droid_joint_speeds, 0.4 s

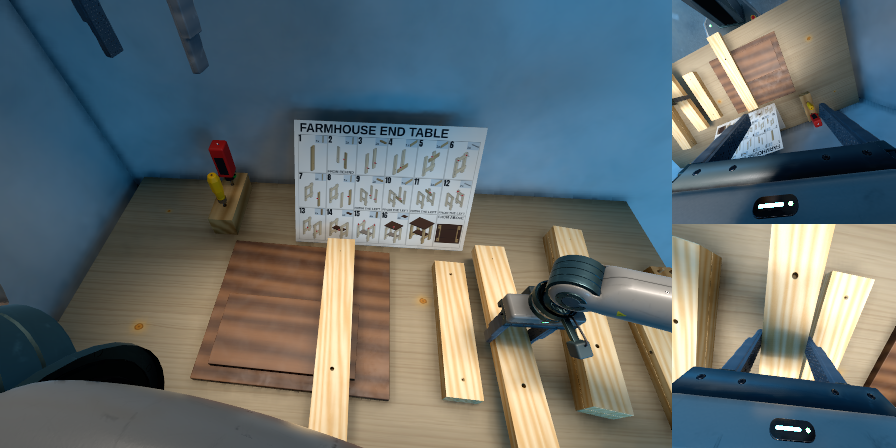R joints 71 48 -110 114 -118 66 -120, 471 -260 75, 0 -1 -100, -25 97 -1, 74. L joints 124 66 -92 111 115 -111 50, 468 398 590, 0 0 -100, 0 100 0, 128. Torso joints 805. Base. Head 19 53. Camera 125 23 802, 57 19 -80, 32 -95 0

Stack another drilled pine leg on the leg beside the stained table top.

[-0.06, -0.50, 0.06, 0.26, -0.10, 0.35, 0.69, 0.50, 0.00, 0.00, 0.00, 0.00, 0.00, 0.00, 0.00, 0.00, 0.000, 0.000, 0.000, 0.000, 0.00, 0.00]
